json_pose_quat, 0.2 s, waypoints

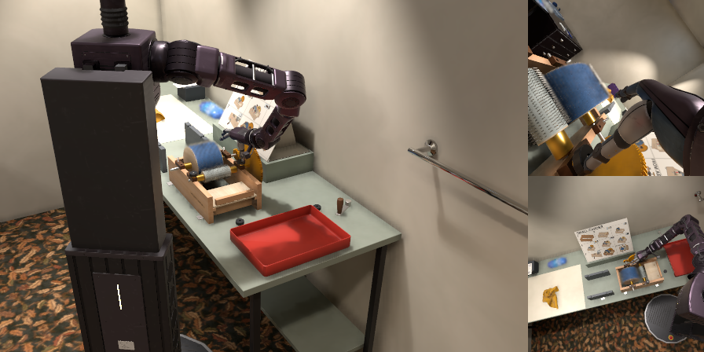R 432 -234 169, 49 31 -82, 43 73 53, 81, tips 18 -22 98, 20 89 104, 5 90 106, -9 34 55, -18 32 50. Base. Camera -1276 -477 963, 88 7 -47, 8 -100 1
{"arm": {"position": [0.432, -0.234, 0.169], "rotation": [0.195, 0.285, 0.909, 0.232], "gripper": 0.081, "thumb": [0.018, -0.022, 0.098], "index": [0.020, 0.089, 0.104], "middle": [0.005, 0.090, 0.106], "ring": [-0.009, 0.034, 0.055], "little": [-0.018, 0.032, 0.050]}, "base": [0.000, 0.000, 0.000]}

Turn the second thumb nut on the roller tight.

{"arm": {"position": [0.430, -0.248, 0.159], "rotation": [0.198, 0.282, 0.903, 0.255], "gripper": 0.071, "thumb": [0.025, 0.007, 0.106], "little": [-0.017, 0.032, 0.049]}}
